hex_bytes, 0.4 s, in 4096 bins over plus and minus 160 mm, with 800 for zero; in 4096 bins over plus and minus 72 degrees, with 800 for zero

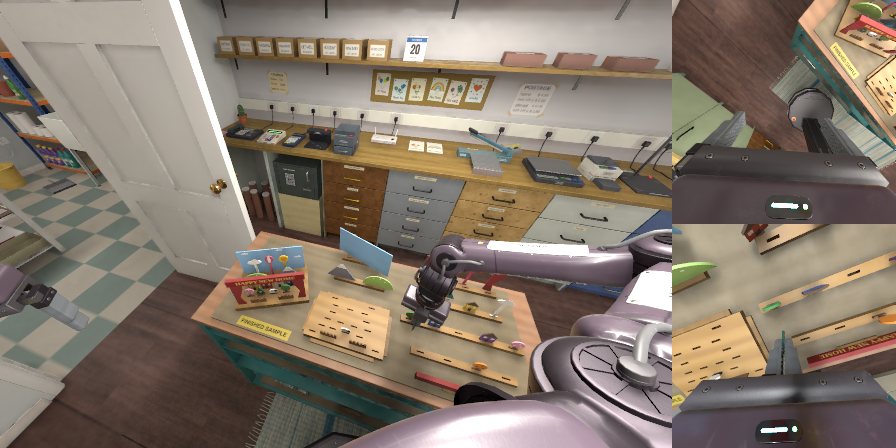R 241 658 312, 1 100 0, 85 0 -53, 2. L -450 346 139, 0 100 0, 93 0 37, 110. Base. Head -22 42. Camera 776, 0 67 75, 100 0 0

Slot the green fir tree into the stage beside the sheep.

58F3027F48027F6322FEE7FE7FE7FF800800800000800800800800800
